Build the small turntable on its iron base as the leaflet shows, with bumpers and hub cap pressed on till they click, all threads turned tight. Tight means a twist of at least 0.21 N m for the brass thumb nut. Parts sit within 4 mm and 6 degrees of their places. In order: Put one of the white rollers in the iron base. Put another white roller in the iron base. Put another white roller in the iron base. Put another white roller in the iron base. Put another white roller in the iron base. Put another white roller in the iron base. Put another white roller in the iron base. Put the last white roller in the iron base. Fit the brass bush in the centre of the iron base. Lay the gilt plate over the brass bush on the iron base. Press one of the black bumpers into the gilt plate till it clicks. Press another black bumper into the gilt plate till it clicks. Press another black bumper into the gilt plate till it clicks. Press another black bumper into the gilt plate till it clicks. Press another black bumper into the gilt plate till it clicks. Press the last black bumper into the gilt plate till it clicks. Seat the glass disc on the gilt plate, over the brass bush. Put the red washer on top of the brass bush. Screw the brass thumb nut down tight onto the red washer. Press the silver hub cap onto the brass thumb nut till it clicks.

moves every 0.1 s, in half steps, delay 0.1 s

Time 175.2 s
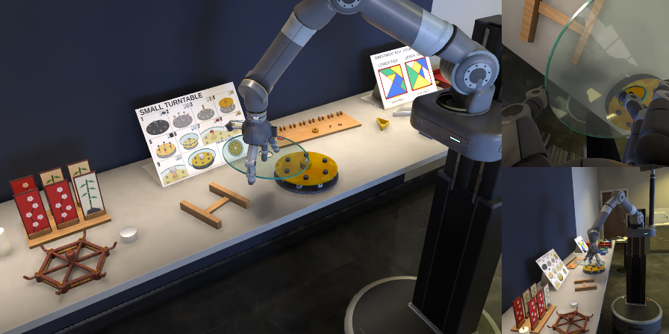C531 R502699588500600502532498595116t500426675i530625657m500566678r470614666e560556560

R583500557505524497500
R581504557505522497500
R576510556507522496500
R564520546505518497500e503502526
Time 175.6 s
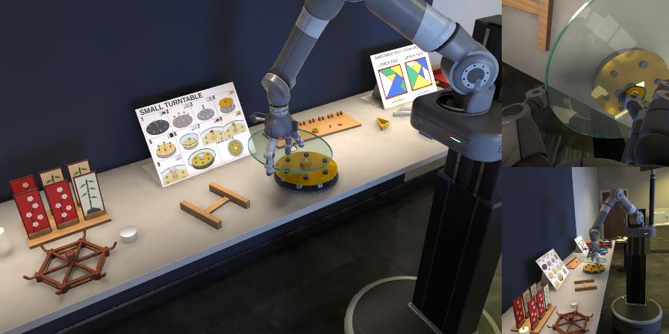C531 R520701601501600502549498587116t500426675i530625657m500566678r470614666e565550566

R549528533505514497500e495514527
R529530521505508497500e486522511
R511526506e483524497
R502514500e486518489
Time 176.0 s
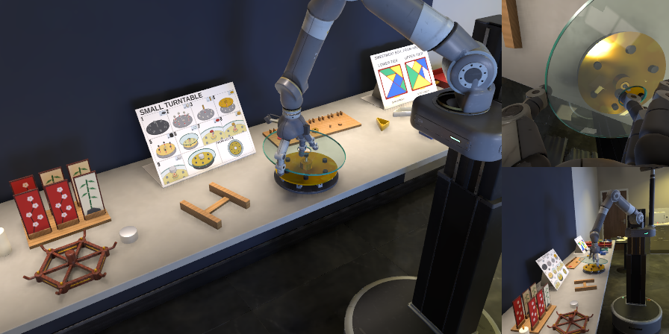C531 R529708608501600503557497582116t500426675i530625657m500566678r470614666e565551574

Re490510482
hold
hold
R500494498505500495500
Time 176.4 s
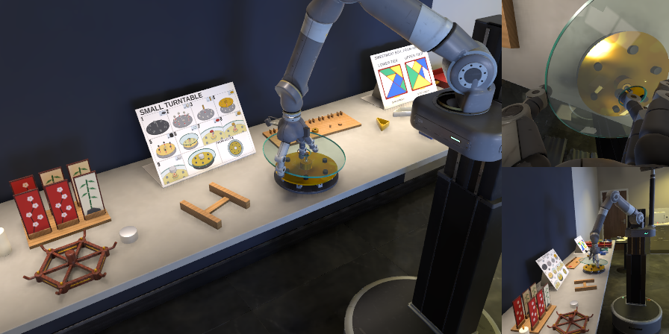C531 R529709608501600503556497582116t500426675i530625657m500566678r470613666e564553575

hold
R504502497
R507514496507502495500
R505522497
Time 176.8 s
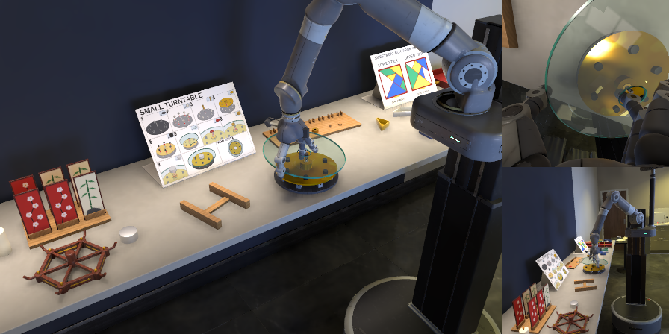C531 R530710607503600503557496582116t500426675i530625657m500566678r470613666e563554574

R501524496505500497500
R499522496
R500518498
R500516498
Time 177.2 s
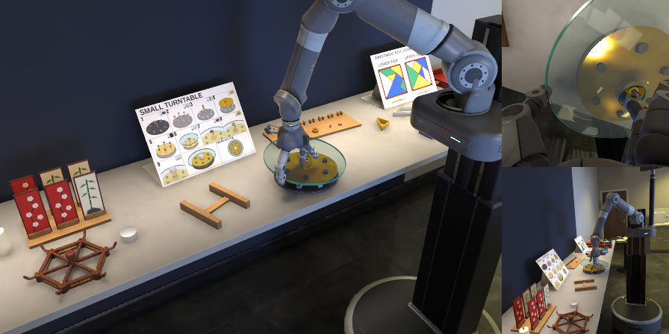C531 R530717606504600504557494582116t500426675i530625657m500566678r470613666e560558573

R500512498
R502510498507500496500
R502510498511500494500
R499512496513500491500i500501500r500507495
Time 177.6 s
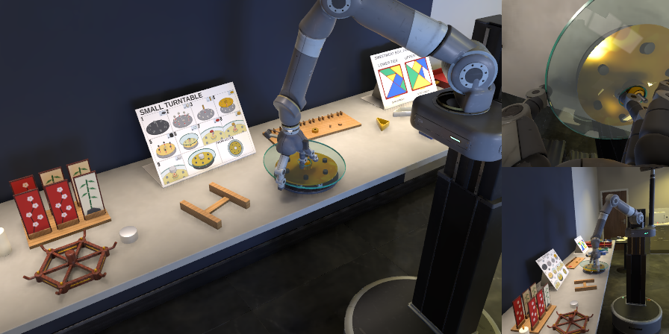C531 R530720606505600506557492582116t500426675i530625657m500566678r470614666e558562573

R500516498515500491500r500509493
R500514500515500491500i500499501r500509492
R502510500513500491500i500496503
R500504500509500494500r500497502
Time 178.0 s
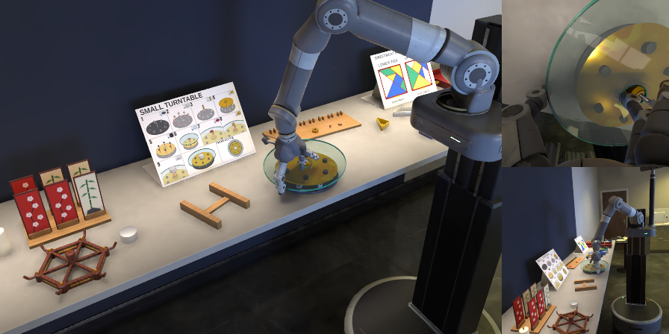C531 R530724606511598515556481581116t500427675i530625657m500566678r470622660e554568561

Rr500494505
hold
hold
R500502498500498502500t500519502m500472500r500498502
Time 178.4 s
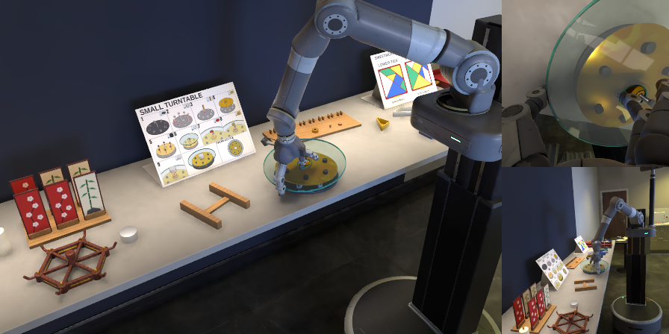C531 R530724606513598517556479580116t500426675i530621660m500566678r470620661e553570558

R499502496t500501500m500500501r500500499
R499502494500500500500t500498500m500501500r500501499
R496502493502500498500t500497500m500501500
R494494489509500492500t500496500m500501500r500499501
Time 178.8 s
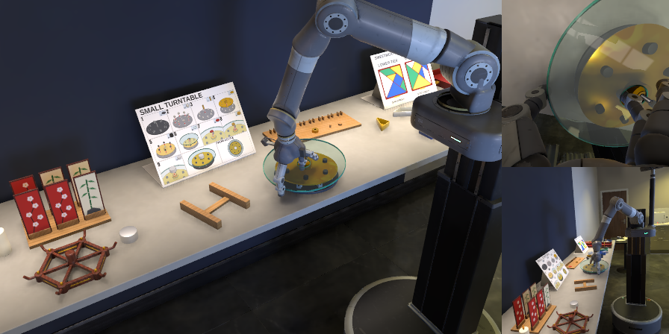C531 R529724606512598516556480581121t500425675i530621659m500570678r470621660e553570558

R491484485518500488500t500495500i500501499m500504500r500499500
R488478482526500485500t500498500i500502498m500503500r500502499
R486476480527500482500i500503498m500501500r500503497
R489480486523500483500r500503497
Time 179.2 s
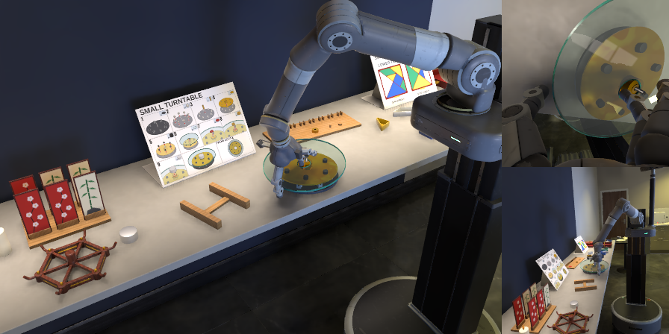C531 R528721603521593529553464577131t500421675i530622658m500575678r470622659e552575543

R492484491518500488500t500501501
R497492496511500494500r500502499
hold
R500500500
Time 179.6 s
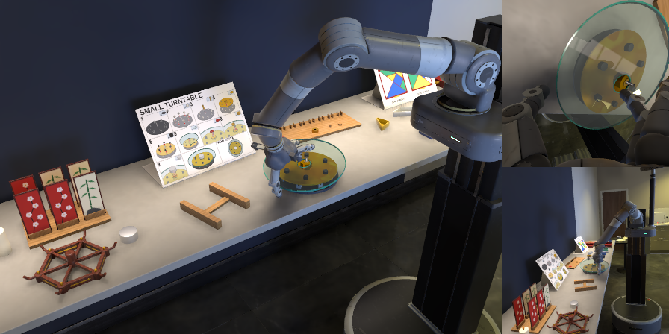C531 R526718602527588539550452572130t500422676i530624657m500576678r470625656e553582529

Ri500500499
R500500498502500498500t500504500m500495500
R496502493505500495500t500512500i500501499m500488500
R489502488509500494500m500488500
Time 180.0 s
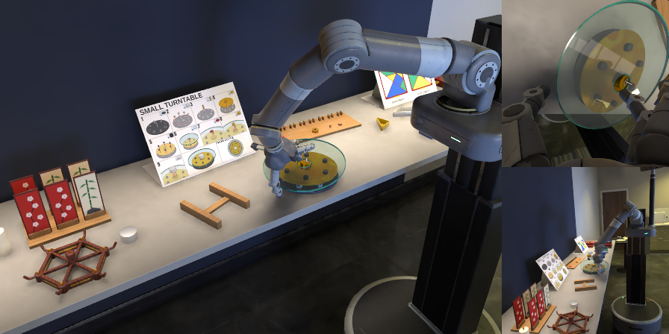C531 R526718601528587540550451571125t500424676i530624657m500573678r470625657e553582528

R489504486511500494500t500509500m500488500
R489506486511500494500t500505500m500488500
R489508486511500492500t500505500m500488500
R489510486509500492500t500506500m500488500
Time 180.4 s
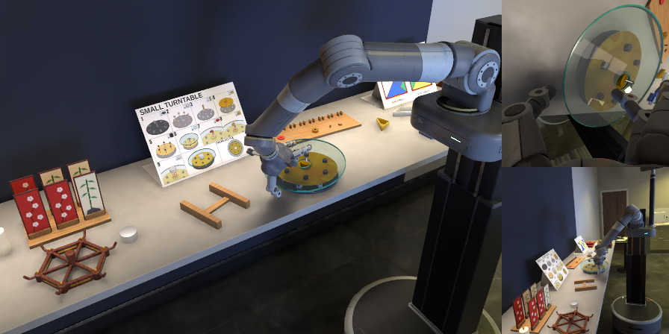C531 R524719598533582547547443567100t500434676i530625657m500557678r470625657e553589522

R489512486509500494500t500509500m500488495
R489512488511502494500t500510500m500488490
R492514491511502492500t500510500m500493493
R497518496511500492500t500509500m500496493
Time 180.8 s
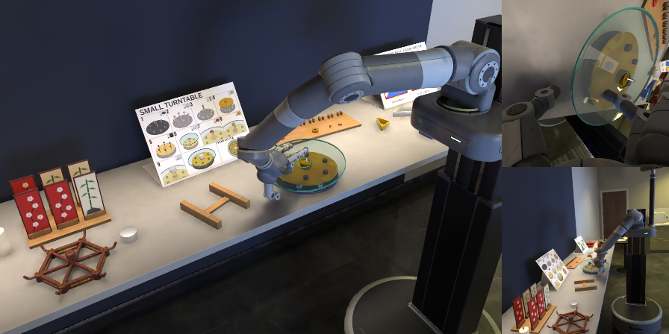C531 R521721596538577552544436562075t500443676i530625657m500541671r470625657e553598518

R500520500511500494500t500509497
R502518502509500494500t500511490
R509510513t500510493m500497499
R515502526t500510501i500495504m500485495r500497502
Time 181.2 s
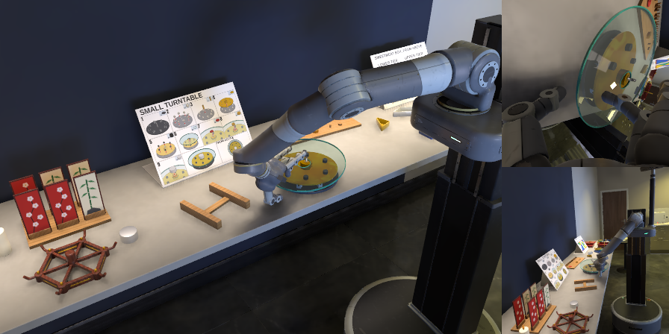C531 R522725596542571557541429557060t500455671i530625657m500538666r470625657e553608517

R518494527500500500500t500501498i500500501m500501500r500500499
R516486521t500503497m500498500r500500499
R509474513t500508495i500496504m500492498r500496504
R503464504t500499495i500501499m500505501r500501499
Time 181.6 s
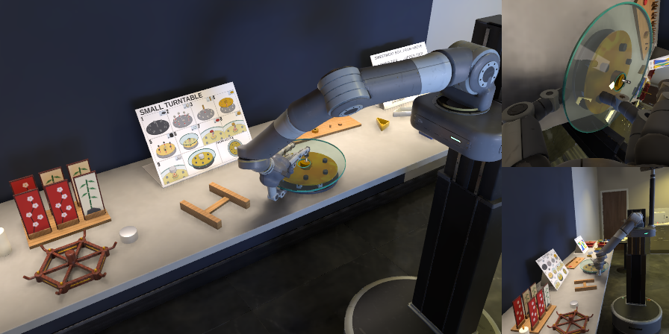C531 R525723601542570557541429557049t500461668i530624658m500534665r470623657e553607518

R500460500t500496496
R500460500t500494497i500503497
R500460500t500495498r500505496
R500462498t500498498m500501500r500505496
